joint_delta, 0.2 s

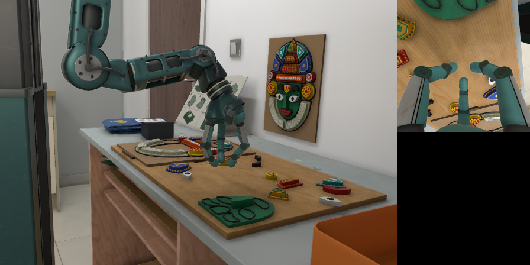R joints -10 -15 116 -31 -76 -128, 341 -8 80, 0 1 -100, -75 66 1, 27, tips 0 -22 152, 19 11 152, -19 11 152. Torso joints 798. Base. Camera 67 -801 302, 25 95 -18, 97 -25 3

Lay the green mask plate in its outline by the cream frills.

R636495500536551416501t500500500i500500500m500500500 B500500500
